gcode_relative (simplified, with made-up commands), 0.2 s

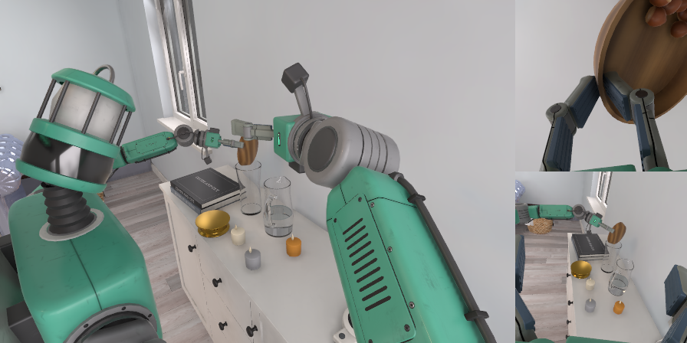R 349 -200 1406, 35 93 -7, 93 -36 -4, 116. L 682 379 1131, 76 -61 -23, 48 77 -42, 7. Camera 4 -587 1555, 56 72 -42, 77 -63 -5

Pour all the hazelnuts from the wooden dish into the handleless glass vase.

T1 G91 G1 X0.0 Y0.4 Z0.1
T2 G91 G1 X-3.0 Y6.2 Z0.1 A-3.5 B-0.8 C0.0 S0.0
